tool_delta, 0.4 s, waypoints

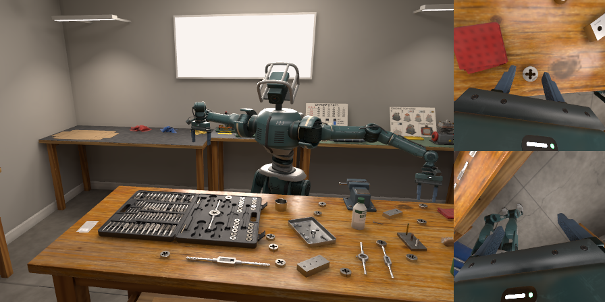R -158 516 1891, 1 100 0, -80 1 60, 110. L 985 705 1479, -13 94 -31, -92 0 39, 54. Base. Camera 756, 0 29 96, 100 1 0

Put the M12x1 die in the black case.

R500500500 L492506526
